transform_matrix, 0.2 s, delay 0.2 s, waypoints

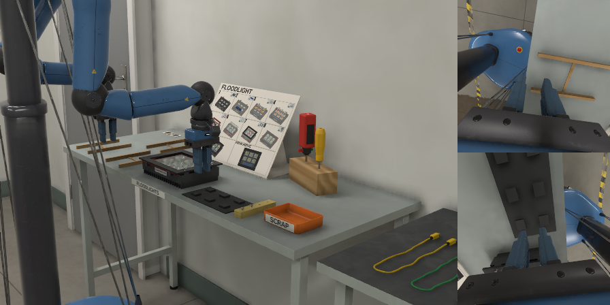R 353 -216 85, 0 1 -100, -97 -25 0, 21. L 169 230 98, 0 0 -100, 97 25 0, 28. Base. Camera -240 -1707 557, 40 88 -26, 91 -41 0
right matrix: 0.249 -0.968 0.001 0.353 -0.968 -0.249 0.010 -0.216 -0.009 -0.003 -1.000 0.085; gripper: 0.021
left matrix: -0.253 0.967 0.002 0.169 0.967 0.253 0.004 0.230 0.004 0.003 -1.000 0.098; gripper: 0.028
base: 0.000 0.000 0.000

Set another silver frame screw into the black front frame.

right matrix: 0.265 -0.964 0.002 0.389 -0.964 -0.265 -0.001 -0.328 0.001 -0.002 -1.000 0.075
left matrix: -0.265 0.964 -0.003 0.170 0.964 0.265 -0.003 0.229 -0.002 -0.004 -1.000 0.098
base: 0.000 0.000 -0.001
